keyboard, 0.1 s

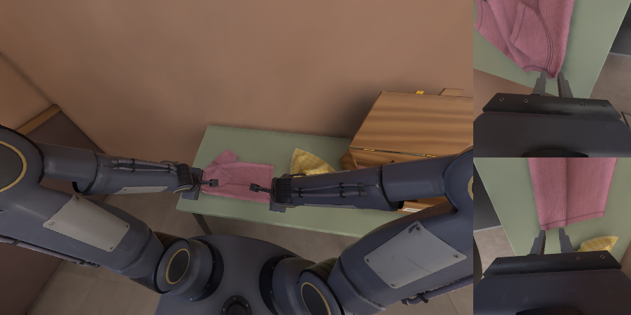R 149 597 272, 6 93 37, 14 -37 92, 27. L -154 597 315, 4 93 37, -14 37 -92, 22. Base. Camera 651, 0 78 62, 100 0 0

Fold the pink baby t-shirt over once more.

R> d1 r12 w5 k2 z4 L> d2 r12 w5 k2 z8
